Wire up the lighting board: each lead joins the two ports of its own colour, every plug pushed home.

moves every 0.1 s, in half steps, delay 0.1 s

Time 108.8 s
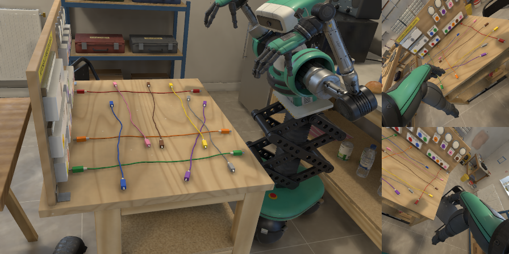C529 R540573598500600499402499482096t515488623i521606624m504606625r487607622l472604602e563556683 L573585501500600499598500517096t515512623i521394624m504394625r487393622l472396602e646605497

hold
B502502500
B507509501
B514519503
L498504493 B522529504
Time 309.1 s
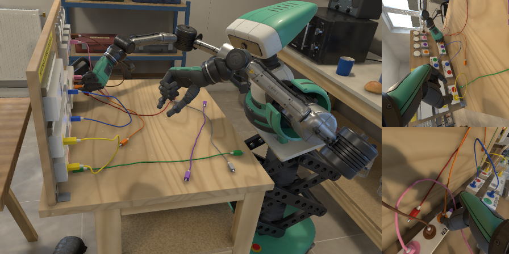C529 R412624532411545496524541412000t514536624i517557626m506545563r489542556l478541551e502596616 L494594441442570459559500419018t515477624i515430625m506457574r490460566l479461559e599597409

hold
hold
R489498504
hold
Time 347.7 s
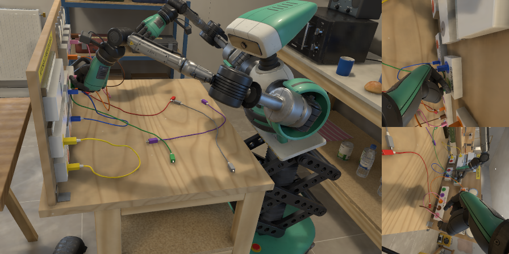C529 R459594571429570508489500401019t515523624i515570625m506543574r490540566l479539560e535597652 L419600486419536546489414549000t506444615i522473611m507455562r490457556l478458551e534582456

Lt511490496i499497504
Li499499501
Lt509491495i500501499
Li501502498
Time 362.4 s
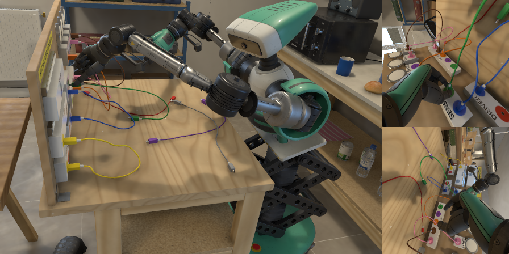C529 R468599539426567507492500400019t515523624i515570625m506543574r490540566l479539560e521586639 L423600486432564466523474406001t517465624i517443625m506455563r490457556l478458551e533587454

hold
hold
hold
hold
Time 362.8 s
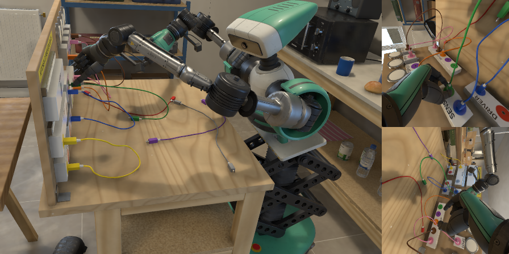C529 R468599539426567506492500400019t515523624i515570625m506543574r490540566l479539560e521586639 L423600486432565466523474406001t517465624i517443625m506455563r490457556l478458551e532587454

L492504494t502480492i503519492
L493506492t503470485i505529485
L490508490t503467483i504532482
L487508490i502533481
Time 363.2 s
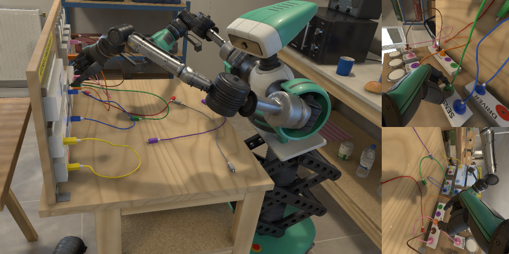C529 R468599539426567506492500400019t515523624i515570625m506543574r490540566l479539560e521586639 L423600485432564465523474406000t517463623i519442625m506455563r490457556l478458551e532587454

L484504488i505533482
L482506484
R497502498500500500500 L481508483
L480510480
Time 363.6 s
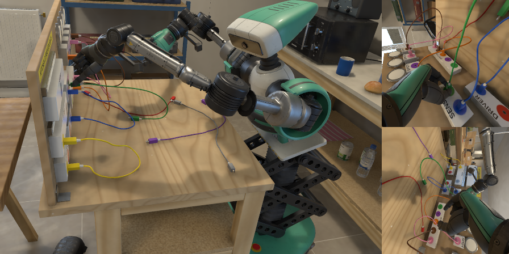C529 R469598539426567506491500400019t515523624i515570625m506543574r490540566l479539560e521586639 L422600486432565466522474406000t518462623i516442625m506455563r490457556l478458551e532588455

hold
hold
hold
hold
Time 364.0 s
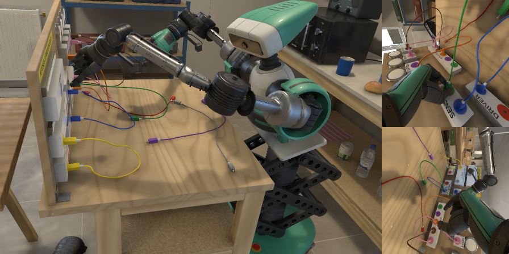C529 R469598539426566506491500400019t515523624i515570625m506543574r490540566l479539560e521586639 L422600485432565466522474406000t521461622i516441626m506455563r490457556l478458551e531588456

hold
L493504492t499485494i503519492
L500500500t500501500i500501500
L502500501i500499500
L503500500t500501500i500499500
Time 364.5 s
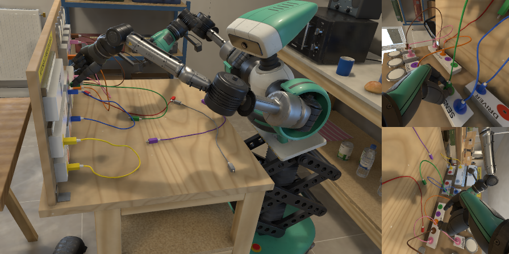C529 R468599539426567506492500400019t515523624i515570625m506543574r490540566l479539560e521586639 L422600485432565466523474406000t521462622i515439626m506455563r490457556l478458551e532587455

L513504503t500501500i500499500
L525506507t500502500i500498500
L531510509t498509501i500493499m500501504r500502503l500501503e516494467
L531508509t496510501r500503504
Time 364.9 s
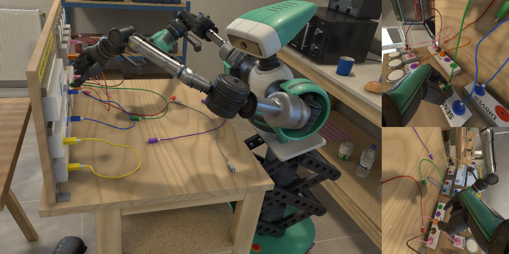C529 R468599539426567506492500400019t515523624i515570625m506543574r490540566l479539560e521586639 L424601486432564465523474406003t521464623i515437626m506455563r490457556l478458551e533588452

L521506506t496508501i500496499m500501508r500502507l501502506
Lt496504501m500500505l501501503
Lm500500506r500501503l500500503
Lm500501503r500500502l500500502
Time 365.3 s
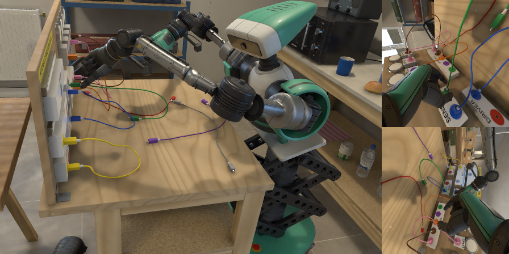C529 R468599539426567506492500400019t515523624i515570625m506543574r490540566l479539560e521586639 L428602487432564465523474406014t517473624i515432625m507456570r490459562l478460556e536587448

Lm500500503r500500502
Lm500500502r500500502
Lr500500502l501500501
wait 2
L499498502t500496500i500503500l500501501
L496498502
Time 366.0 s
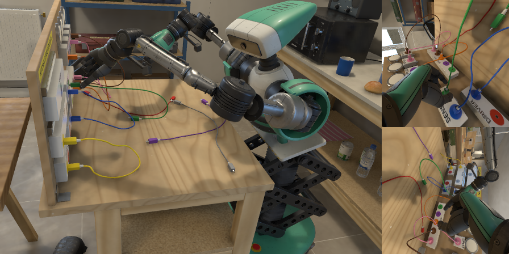C529 R468599539426567506492500400019t515523624i515570625m506543574r490540566l479539560e521586639 L428602487432564465523474406015t515474624i515432625m507457574r490460566l479460559e535587448

L496498502t500496500
L498498503t500496500i500503500
Li500503500
Lt500497500i500503500
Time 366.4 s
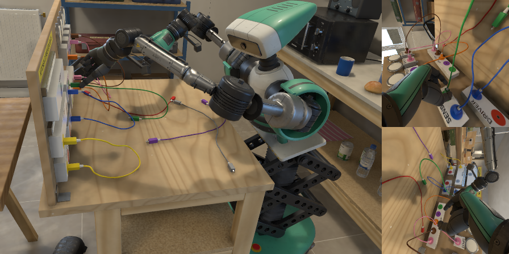C529 R468599539426567506492500400019t515523624i515570625m506543574r490540566l479539560e521586639 L427602488432564465523474406009t516470624i516435625m507457574r490460566l478461559e535587449

Lt500496500i500503500
Lt499496500i500503500
Lt499496500i500503500
Lt499498500i500504500
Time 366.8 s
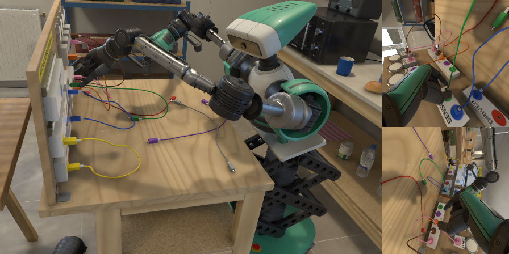C529 R468599539426567506492500400019t515523624i515570625m506543574r490540566l479539560e521586639 L427602488432564465523474406002t515465624i516439625m507457574r490460566l478461559e535587449

Lt500501500i500504500
Lt500502500i500504500
Li501504500
Li501504500
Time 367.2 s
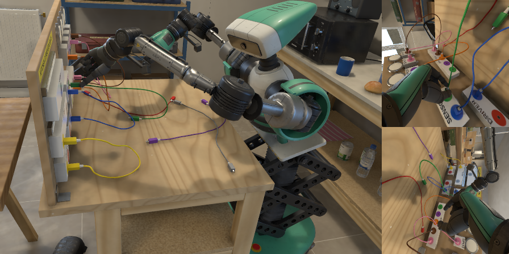C529 R468599539426567506492500400019t515523624i515570625m506543574r490540566l479539560e521586639 L427602488432564465523474406001t515465624i516443625m507457574r490460566l478461559e535587449

Lt499499500i500502500
Lt500488497i501508497m500500499r500500499l501500499
L500498497t501482494i502513494m500500497r500500497l501500497
L498496496i502515494
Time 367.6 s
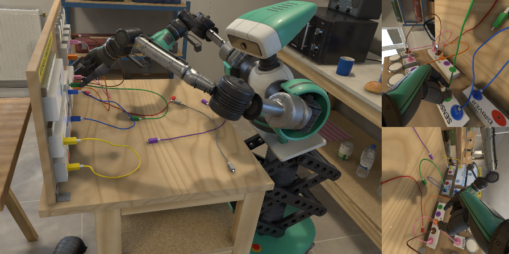C529 R468599539426567506492500400019t515523624i515570625m506543574r490540566l479539560e521586639 L427602488432564465523474406000t516464624i516445625m507457574r490460566l479461559e535587449

L495496494t501484494i503515494m500500497r500500497
L489498494t501482493i504519492m500500497r500500497l501499497
L488500493t501479491i504522490m500500497
L489502494t501476489i505524488m500500497r500500497
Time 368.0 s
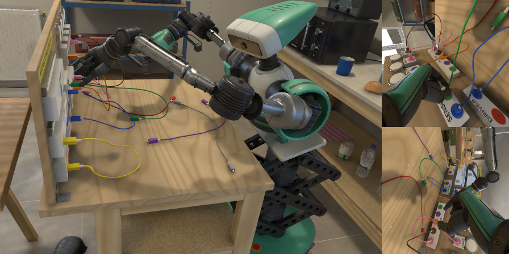C529 R468599539426567506492500400019t515523624i515570625m506543574r490540566l479539560e521586639 L427601487432564465523474406000t518462624i516446625m507456570r490460562l479461555e535587450

Lt501472487i506527486m500500497r500499497l500500498
Lt501470485i506530483m500500497l500500498
Lm500500497r500499497l500500498
Lt501470485m500500497l500499498
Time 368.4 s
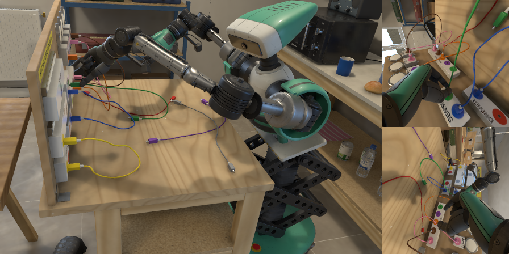C529 R469599539426567506492500400019t515523624i515570625m506543574r490540566l479539560e521586639 L427601488432564465523474406000t518461623i516446625m507456566r490459559l479460553e534587450

Lr500499498
hold
Lm500499499r500499499l500499499
Lt500473487i505526486r499499499
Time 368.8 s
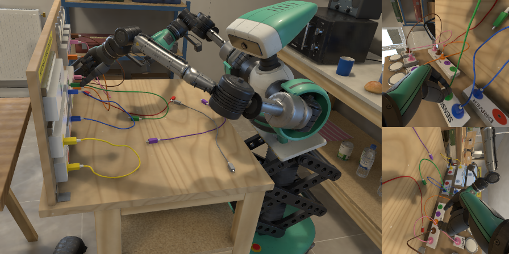C529 R468599539426567506492500400019t515523624i515570625m506543574r490540566l479539560e521586639 L427601488432564465523474406000t519460623i517448624m507456564r490458557l479459551e534587450

Lt499478490i504521489l500499500
Lt498483493i503516493m500500501r500499501l500500501
Lt497489496i502511496m500500502r500500502l501501502
Lt497494498i501505498m500501503r500501503l501501503
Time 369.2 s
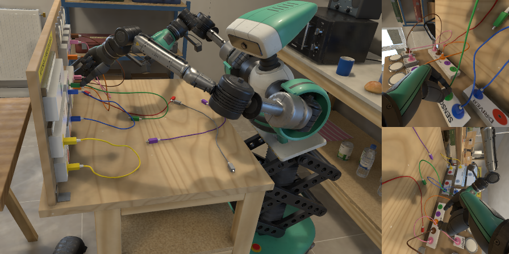C529 R468599539426567506492500400019t515523624i515570625m506543574r490540566l479539560e521586639 L427601488432564466523474406000t519460623i517449624m507455563r490458556l478458551e534587450

Lt497495499i501504499m500501504r500501503l501501503
Lm500501504r500501503l500501503
hold
Lm500500502r500500502l500501502
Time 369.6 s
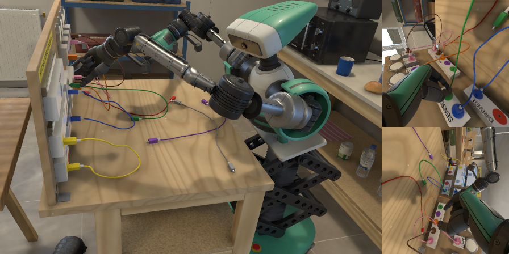C529 R469599539426567506492500400019t515523624i515570625m506543574r490540566l479539560e521586639 L427601488432564465523474406000t520460624i517448625m507457568r490459560l479460554e534587450

Lt496494498
Lm500500501r500500501
hold
hold
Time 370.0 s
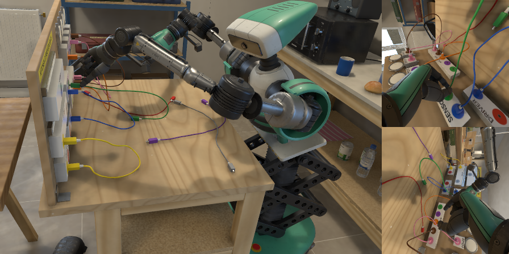C529 R469599539426567506492500400019t515523624i515570625m506543574r490540566l479539560e521586639 L427601488432564465523474406000t520460624i517447625m507457570r490459562l478461556e534587450

hold
L492502491
L489502489
L485502486
L481502485
R496502499 L479504484
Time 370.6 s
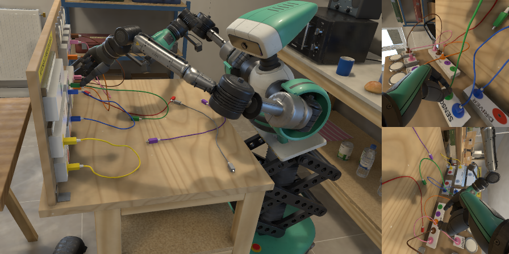C529 R469598539426566506492500400019t515523624i515570625m506543574r490540566l479539560e521586639 L427600487432565466523474406000t520460624i517447625m507457570r490459562l478461556e534587450

L478508483
L478510483
hold
hold
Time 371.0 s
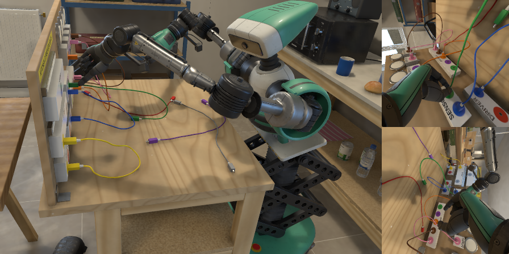C529 R469598539425566506492500400019t515523624i515570625m506543574r490540566l479539560e521586639 L426600487432565466523474406000t519460624i517448625m507457570r490459562l478461556e534587451

hold
L481512485
R494506495 L483510487t496495498m500500501r500500501
R491516488 L491504493t496501499i499499499m500500502l501500501
R488532476500498500500 L498500499t496510500i498489500m500500503r500500502l501500502
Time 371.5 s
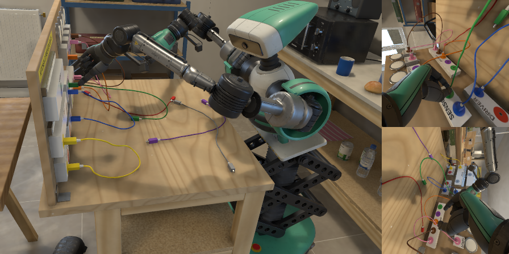C529 R469599539425566506491500400019t515523624i515570625m506543574r490540566l479539560e521586639 L426600487432565466523474406000t519460624i517448625m507457570r490459562l478461556e534587451

R486554459500496500500 L500500500t496515501i498483501m499500504r500501503l500500502
R486572446500494500500 L502496501t497516501i498482501m499500502r500501503l500500502
R487584439500494500500 L510492503i499488500m500500501
R488586437500494500500e461506455 L522486507t500504500i500496500
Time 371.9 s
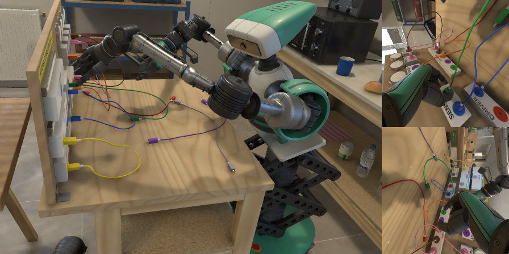C529 R465610530426567505494500400019t515523624i515570625m506543574r490540566l479539560e517587635 L426600487432564465523474406016t515475624i515431625m506457574r490460566l479461559e534587450

R489580436 L538478509
R495568435500496500500 L554472506503498500500i500501500
R502548436500494500500 L566474490506496499500e540484448
R508530438499494502500 L572480472507492498500
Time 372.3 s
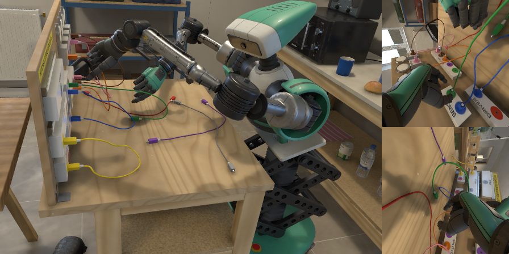C529 R464626517426567503497501400019t515523624i515570625m506543574r490540566l479539560e509589625 L434595488432564465524475406019t515477624i515429625m507457574r490460566l479461559e537585446

R512514441499496502500 L578490452508488499500
R514508445 L581496438510484500500
R512502459500498500500 L582500427511484499500
R508502473 L582500427511484499500e578512432
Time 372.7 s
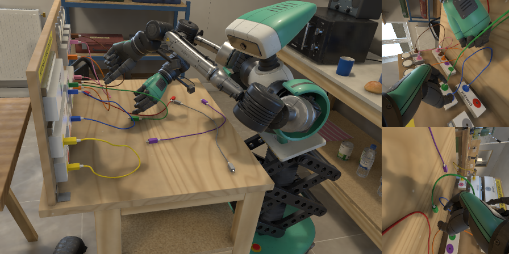C529 R466629504425567501500500400019t515523624i515570625m506543574r490540566l479539560e503589612 L452593477435566463534482408019t515477624i515430625m507457574r490460566l479461559e553585428

R504500488 L581500428511484499500
L581498428512484501500
L581502428512484501500
L579500427512482501500
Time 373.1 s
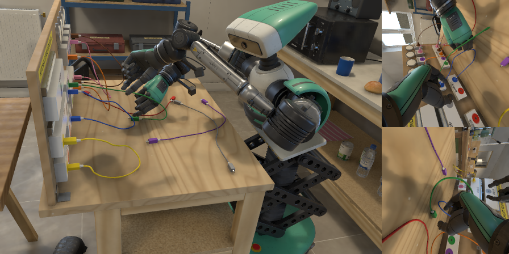C529 R467629503426567500500500400019t515523624i515570625m506543574r490540566l479539560e502589611 L467593464438568462542488410019t515477624i515430625m507457574r490460566l479461559e565588419

L579500427510482500500
L581498428510484500500
L578500432510484503500
L572500437510486503500
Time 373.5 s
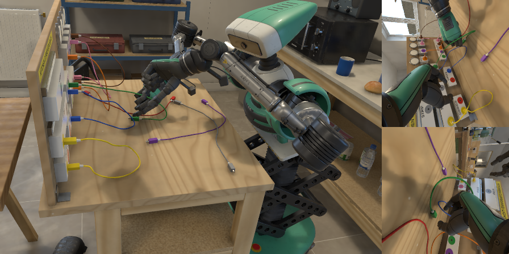C529 R467629503426567500500500400019t515523624i515570625m506543574r490540566l479539560e502589611 L483594450441570460553496415019t515477624i515430625m507457574r490460566l479461559e583594411

L554500450506490502500
L534498469504492501500
L515500487
L505500494
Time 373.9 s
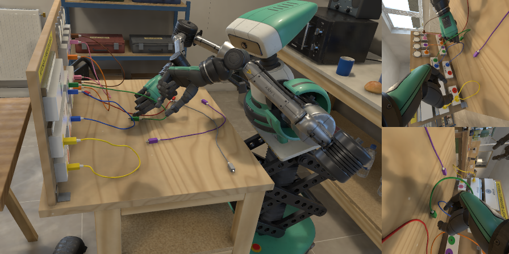C529 R467629503425567500500500400019t515523624i515570625m506543574r490540566l479539560e502589611 L493594441442571459559501419019t515477624i515430625m507457574r490460566l479461559e596600409

hold
hold
R500502500500498500500i500501500
R502516504500496500500t500504500i500496500
R504532505500492500500
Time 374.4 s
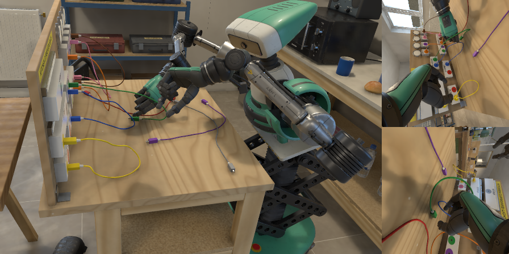C529 R467629503425567500501500400019t515523624i515570625m506543574r490540566l479539560e502589611 L493594441443571459559501419019t515477624i515430625m507457574r490460566l479461559e597600409

R502534504t500504500
R502526501t500504500i500496500
R500514500i500496500e498504499
Rt500503500i500496500e500498500
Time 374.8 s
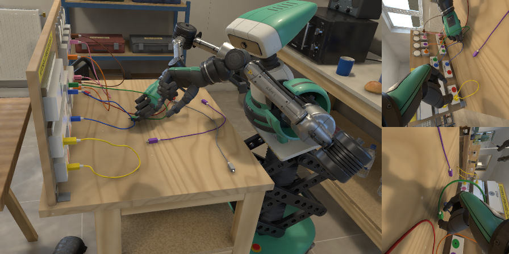C529 R467635503425567497504500400012t515528624i515567625m506543574r490540566l479539560e502592613 L493594441443571459559500419019t515477624i515430625m507457574r490460566l479461559e597600409

Rt500503500i500495500
Rt500504500i500495500
Ri500495500
Rt499504500i500495500
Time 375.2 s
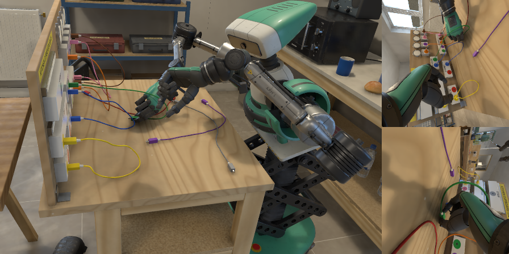C529 R467636503426567497504500400005t515532624i516560625m506543574r490540566l479539560e502592612 L493594441443571459559500419019t515477624i515430625m507457574r490460566l479461559e597600409

Rt500504500i501495500
Rt500502499i501497499
Rt501509497i502491496m500500498r500501498l500501498
Rt502515494i503485493m500500497r500500497l500500497
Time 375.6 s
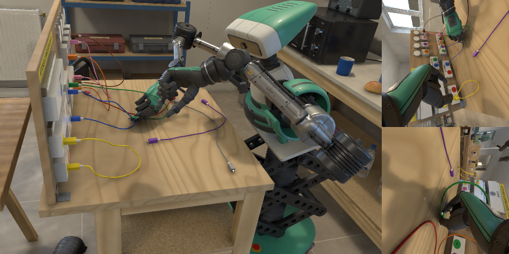C529 R467636503426567497504500400003t515533625i516558626m506543574r490540566l479539560e502592612 L493594441443571459559500419019t515477624i515430625m507457574r490460566l479461559e597600409

Rt502517494i502484493l501500497
Ri502484494m500500497r500500497l501500497
R500494500500498500500m500500497r500500497 L501500508502498497500
R500482500498496499500m500500497l500500498 L503500520506496492500e489484504
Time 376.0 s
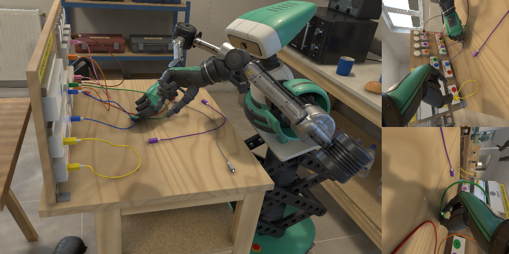C529 R467636503426567497504500400001t515535624i516557625m506544570r490540562l479539556e502592613 L493594441443571459559500419019t515477624i515430625m507457574r490460566l479461559e597600409

R501464508498494499500m500500497r500500497l500500498 L504502541513492483500
R505448519500490500500 L505504565521486473500
R503440535500490500500m500500497r500501497l500501498 L506508583527482465500
R492440552500490500500 L507508592531480463500
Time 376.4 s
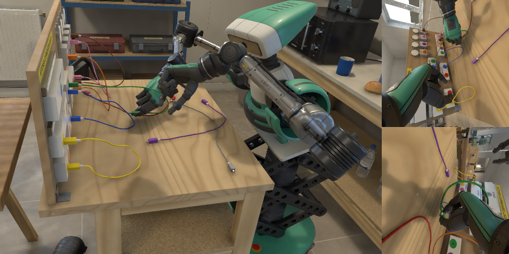C529 R467628505426567493509500400001t515534624i516557625m506544567r491540559l479539554e505589618 L494595451456582464564501424019t515477624i515430625m507457574r490460566l479461559e588594410

R469452560500492500500t502517494i503483493m500500497l500501498e533494556 L508510595535478461500
R440468555500494500500m500500497r499501498e524502541 L508512595537478463500
R413482544500496500500e510510520 L507512592537478465500
R398496530500496500500e497514500 L507514589538478467500
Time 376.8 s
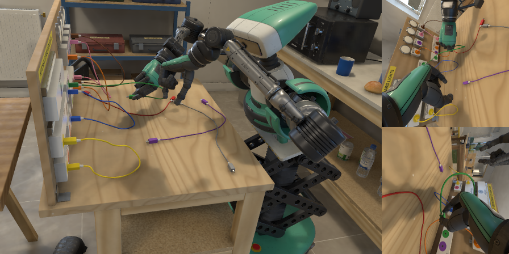C529 R462620515426567489514500401001t515534624i516557625m506544564r490541557l479541552e509588626 L496598468480596479574501433019t515477624i515430625m507457574r490460566l479461559e579589413

R391502517500496500500m500501499r500502499l500501499e485514483 L507512589542478469500
R389506510500494500500e476518469 L509512590543478470500
R398508502500494500500e474518462 L511514590543478470500
R412512490500494503500 L511516590544478473500
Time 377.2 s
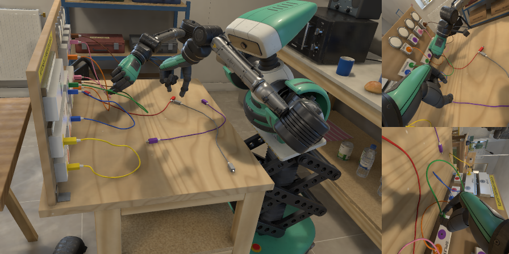C529 R438620519427567486518500402001t515534624i516557625m506545563r490543556l478542551e506593621 L499601489505599509584501446019t515477624i515430625m507457574r490460566l479461559e569587417

R432510473500492503500 L511516590545478474500e482506507
R457510457500490503500 L511516590547478478500e486508505
R478508453499490502500 L513514588547478478500e489512501
R491506463499494502500 L514514584545480481500e490514500
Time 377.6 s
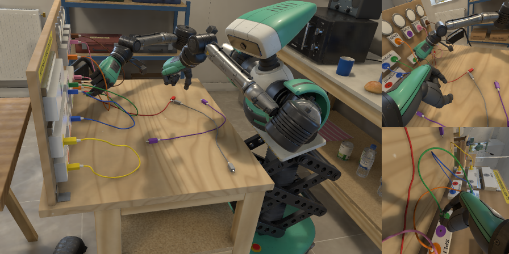C529 R426622515428567483523500403002t515534624i516557625m506545563r490543556l478542551e501595613 L501604506517592537591500458019t515477624i515430625m507457574r490460566l479461559e567588418

R497504478500496500500 L512514570539482485500
R500500490 L508510552529486489500
L505506529518492493500
L503502512
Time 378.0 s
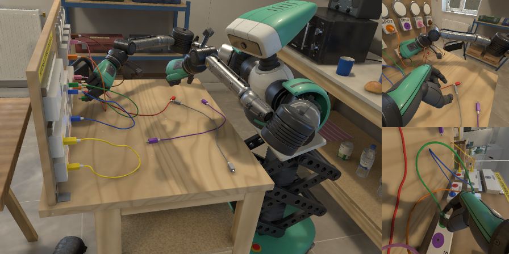C529 R424623509428567480526500404002t515534624i516557625m506545563r490543556l478542551e499597608 L503606523520575563595500470019t515477624i515430625m507457574r490460566l479461559e565591418

L500500503
hold
hold
R488498499501500498500
R480498497501500496500
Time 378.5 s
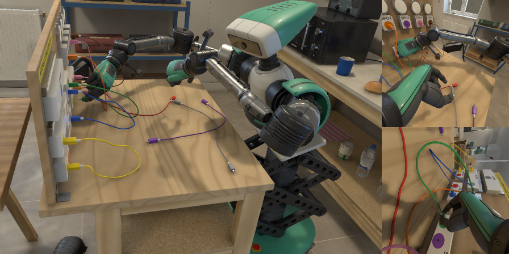C529 R424623509428567480526500404002t515534624i516557625m506545563r490543556l478542551e499597608 L503606524520574564596500470019t515477624i515430625m507457574r490460566l479461559e564591418

R478500496
R482500497501500498500
R487498497
R487498497
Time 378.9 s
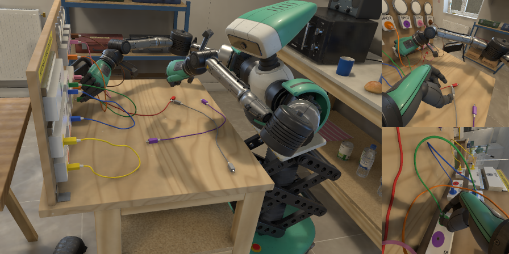C529 R420623508430569481526500404002t515534624i516557625m506545563r490543556l478542551e498598604 L503606524520574564595500470019t515477624i515430625m507457574r490460566l479461559e564591418

R487500497
R487502500
R490502503
hold
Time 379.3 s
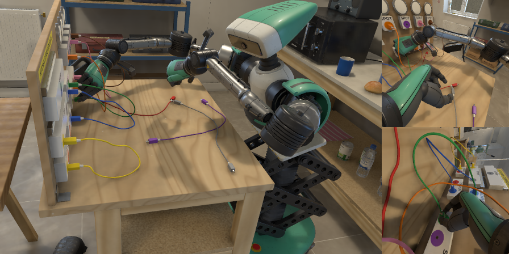C529 R418623508430569481527500404001t516534624i516557625m506545563r490543556l478542551e498598602 L503606524520574564595500470019t515477624i515430625m507457574r490460566l479461559e565591418

hold
R489502501t502525490i505475488m500500501l500500501
R485504503t503533484i506468482
R482506504i507468482
R479506504t503533484
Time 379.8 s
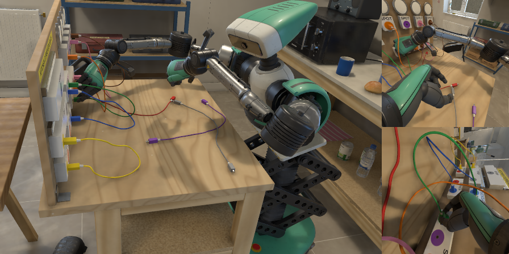C529 R418623508430569481527500404001t516535624i516557625m506545563r490543556l478542551e497599602 L503606524520574564595500470019t515477624i515430625m507457574r490460566l479461559e565591418

R476506504m500500499
R476506504
hold
R479508507
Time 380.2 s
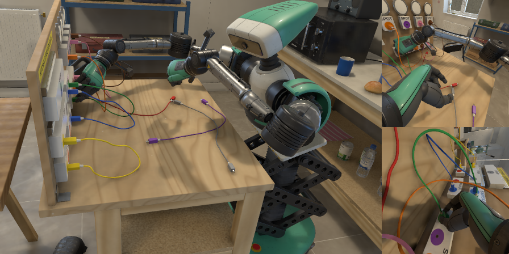C529 R417623508430569480527500404000t516536623i516557625m506545563r490543556l478542551e497600600 L504606523520574564596500470019t515477624i515430625m507457574r490460566l479461559e565591418

hold
hold
R490504503t501517494i503482493 L493510512
R499500502t500499500i500499500 L490522530
R500498500i500501500 L486538555
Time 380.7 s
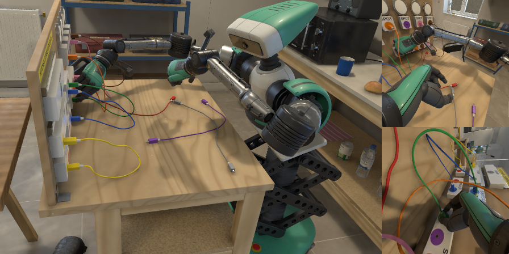C529 R417623508430569480527500404000t516536623i516557625m506545563r490543556l478542551e497600600 L503606524520574564596500470019t515477624i515430625m507457574r490460566l479461559e564591418

R500498503t500499500i500501500e502490504 L485550572e449486536
R507494508t500499500i500501500 L485558582e442482546
R518486516t500498500i500502500 L486560580
R532476530t499491500i499508499m500499504r500499504l501498502 L488560564
